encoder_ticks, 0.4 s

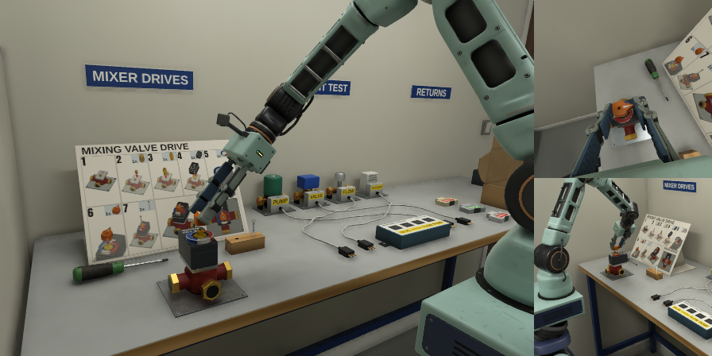R joints -14 27 0 105 55 49 69, 502 301 174, 4 66 -75, 100 -5 0, 44. Torso joints 396. Base. Camera -137 567 401, 82 -53 -23, -54 -84 3
1889,2357,2052,3243,2679,2609,2832,44,396,0,0,2048

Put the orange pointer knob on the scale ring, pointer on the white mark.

1887,2364,2054,3241,2681,2606,2827,35,396,0,0,2048
